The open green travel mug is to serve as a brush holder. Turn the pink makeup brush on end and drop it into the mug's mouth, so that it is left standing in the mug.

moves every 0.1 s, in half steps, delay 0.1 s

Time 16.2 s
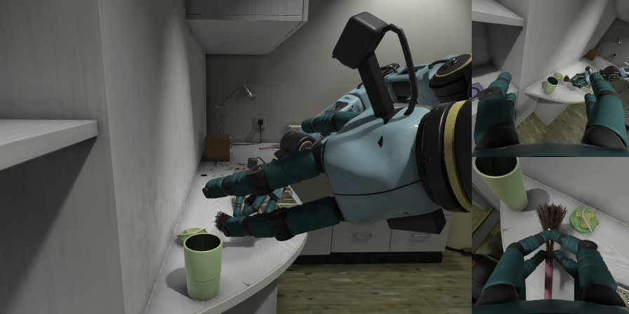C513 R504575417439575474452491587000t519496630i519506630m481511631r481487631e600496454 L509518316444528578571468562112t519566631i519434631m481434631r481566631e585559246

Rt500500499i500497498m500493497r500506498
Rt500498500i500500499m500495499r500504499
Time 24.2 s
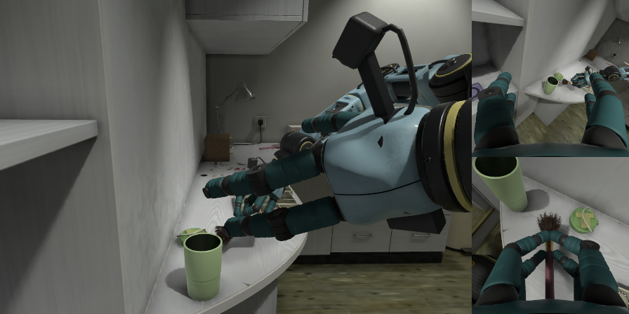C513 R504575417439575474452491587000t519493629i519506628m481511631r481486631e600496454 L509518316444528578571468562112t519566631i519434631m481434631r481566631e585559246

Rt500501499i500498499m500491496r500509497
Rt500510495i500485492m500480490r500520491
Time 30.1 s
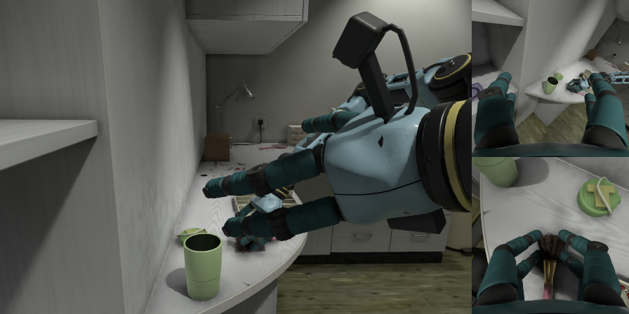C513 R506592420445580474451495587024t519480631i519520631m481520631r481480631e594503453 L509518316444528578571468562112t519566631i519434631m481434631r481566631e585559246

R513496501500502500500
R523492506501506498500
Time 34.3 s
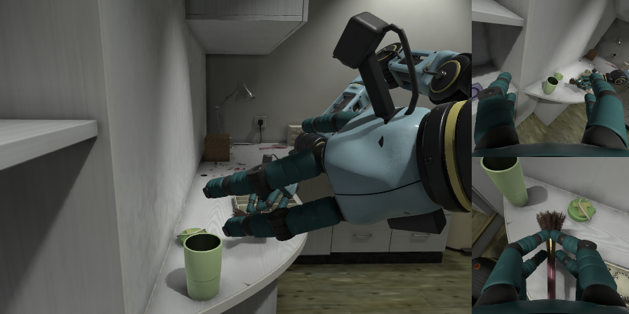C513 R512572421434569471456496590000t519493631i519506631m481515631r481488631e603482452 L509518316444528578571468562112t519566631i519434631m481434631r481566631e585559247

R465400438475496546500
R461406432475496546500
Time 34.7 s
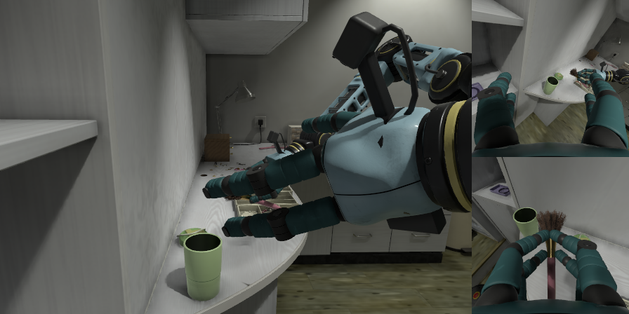C513 R506555411420546461455497589000t519493631i519506631m481515631r481488631e605480451 L509518316444528578571468562112t519566631i519434631m481434631r481566631e585559247

R452430421473496545500
R452438421473494545500
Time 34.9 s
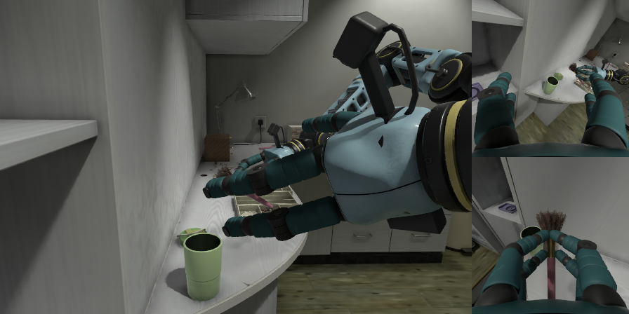C513 R502548405415532458454498589000t519493631i519506631m481515631r481488631e604483452 L509518316444528578571468562112t519566631i519434631m481434631r481566631e585559247

R452450421475494546500
R452460421475496546500
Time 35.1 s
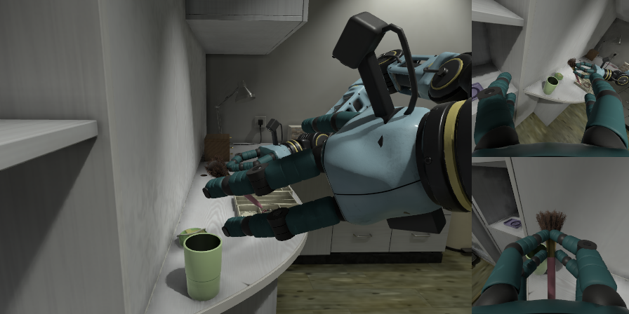C513 R498542398413518454453499588000t519493631i519506631m481515631r481488631e601489453 L509518316444528578571468562112t519566631i519434631m481434631r481566631e585559247

R452472421475496546500
R454484426476496542500
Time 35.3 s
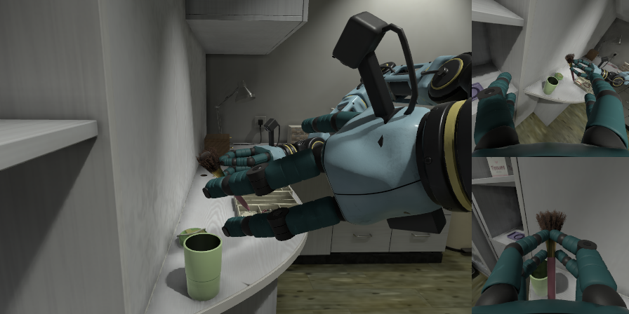C513 R493538391412503452452499588000t519493631i519506631m481515631r481488631e597498453 L509518316444528578571468563112t519566631i519434631m481434631r481566631e585559247

R463494441480496535500
R476500456486498526500
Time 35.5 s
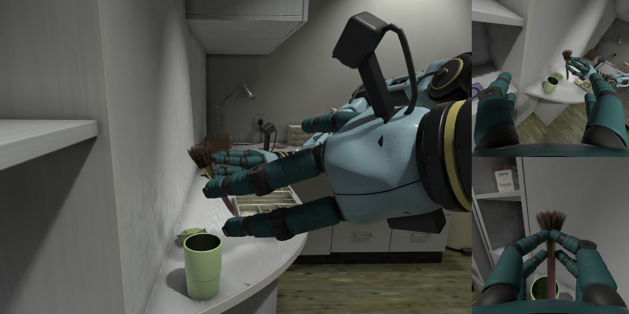C513 R489536385413489451451499587000t519493631i519506631m481515631r481488631e592508452 L509518316444528578571468563112t519566631i519434631m481434631r481566631e585559247

R489502475491498516500
hold
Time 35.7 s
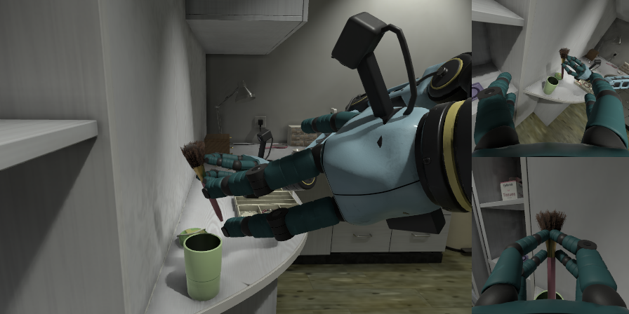C513 R486536381415479451450499587000t519493631i519506631m481515631r481488631e588515450 L509518316444528578571468563112t519566631i519434631m481434631r481566631e585559247

hold
hold
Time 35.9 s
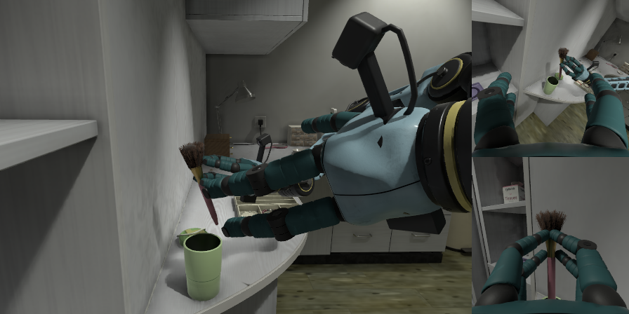C513 R486536380416475451450500587000t519493631i519506631m481515631r481488631e587517449 L509518316444528578571468562112t519566631i519434631m481434631r481566631e585559247

R500500496
R483506488497500501500
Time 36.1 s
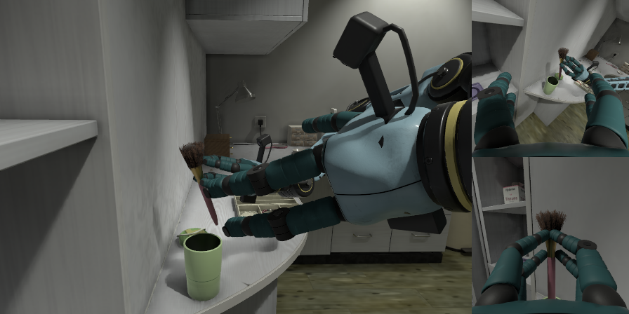C513 R486536380416475451450500586000t519493631i519506631m481515631r481488631e587518449 L509518316444528578571468562112t519566631i519434631m481434631r481566631e585559247

R470518480497500503500
R466542478495500502500
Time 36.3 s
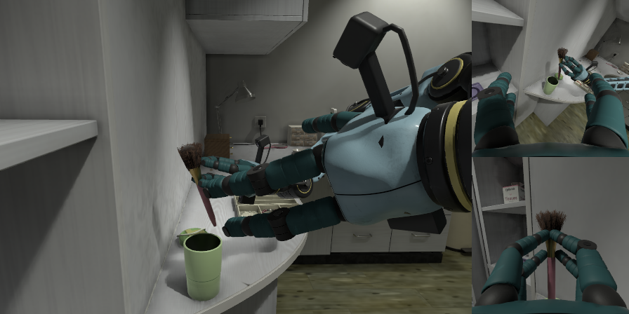C513 R484537379416474451450500586000t519493631i519506631m481515631r481488631e586518448 L509518316444528578571468562112t519566631i519434631m481434631r481566631e585559247

R475566482495500502500
R491576491
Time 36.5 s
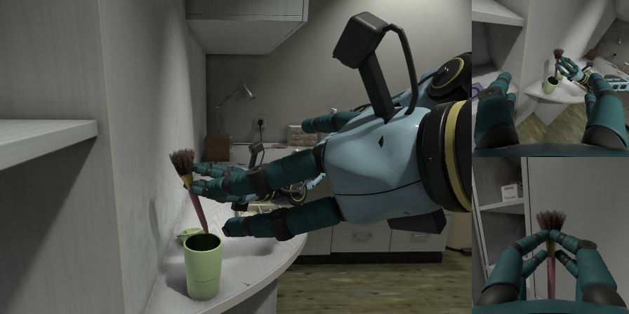C513 R481541377417473452450501586000t519493631i519506631m481515631r481488631e584523446 L509518316444528578571468563112t519566631i519434631m481434631r481566631e585559247

R502576496
R508566502
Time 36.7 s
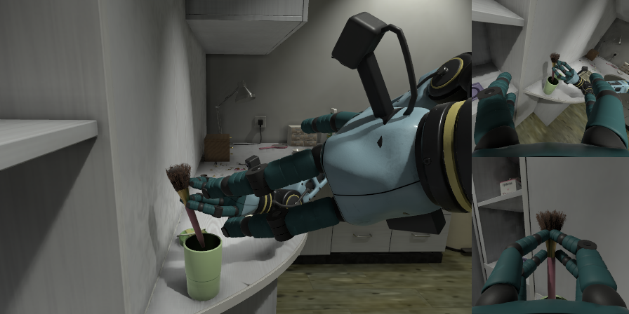C513 R480547377417472452450502586000t519493631i519506631m481515631r481488631e582527443 L509518316444528578571468562112t519566631i519434631m481434631r481566631e585559247

R508558502
R505544502
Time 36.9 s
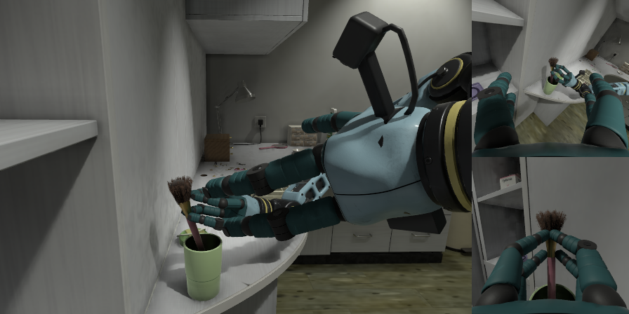C513 R480553377417472452450502586000t519493631i519506631m481515631r481488631e581530441 L509518316444528578571468562112t519566631i519434631m481434631r481566631e585559247

R506532501
R504516500
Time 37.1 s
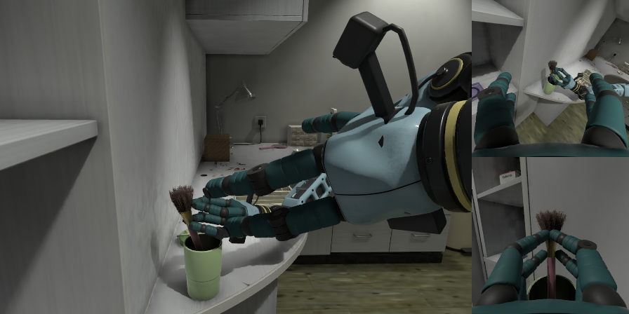C513 R481557377417472452450502586000t519493631i519506631m481515631r481488631e581532440 L509518316444528578571468562112t519566631i519434631m481434631r481566631e585559247

hold
hold
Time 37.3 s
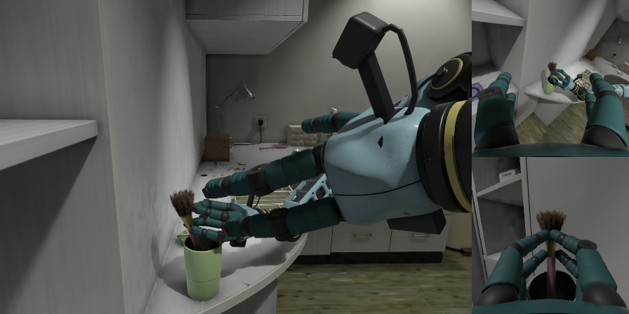C513 R481558377417472452450502586000t519493631i519506631m481515631r481488631e581533439 L509518316444528578571468562112t519566631i519434631m481434631r481566631e585559247

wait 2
Rt500497500i500502500m500499499r500501499
Rt500489501i500511501m500505500r500494500
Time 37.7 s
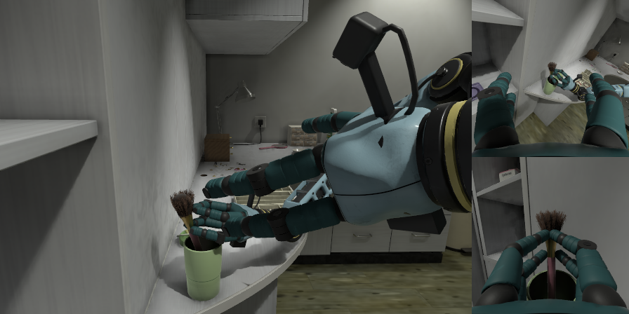C513 R481559377417472452450502586000t519493631i519506631m481515631r481488631e581533439 L509518316444528578571468562112t519566631i519434631m481434631r481566631e585559247

Rt500484500i500517500m500508500r500489500
Rt500487500i500515500m500508500r500489500
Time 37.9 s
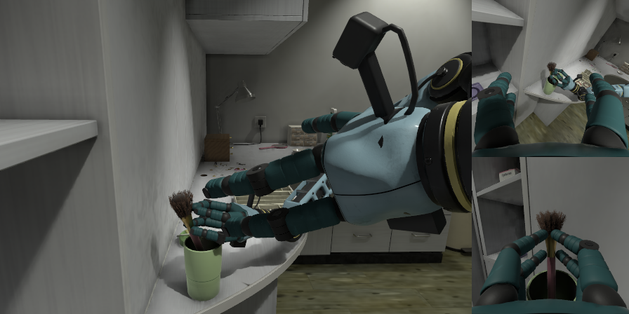C513 R481559377417472452450502586009t519486631i519511631m481517631r481485631e581533439 L509518316444528578571468562112t519566631i519434631m481434631r481566631e585559247

Ri500510500
hold
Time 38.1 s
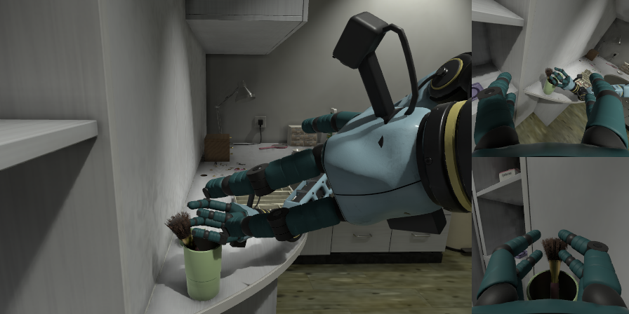C513 R481558377417472452450502586027t519477631i519521631m481522631r481478631e581533439 L509518316444528578571468562112t519566631i519434631m481434631r481566631e585559247

Rr500499500
R504498500t500494500i500507500m500506500r500494500
R511494505t500482500i500518500m500518500r500483500
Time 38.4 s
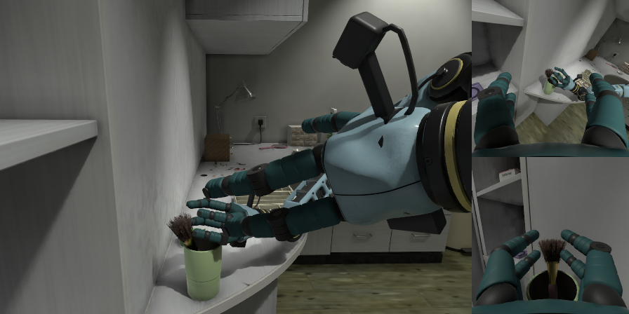C513 R481558377417472452450502586031t519476631i519524631m481524631r481476631e581533439 L509518316444528578571468562112t519566631i519434631m481434631r481566631e585559247

R523486513t500482500i500518500m500518500r500482500
R541472521
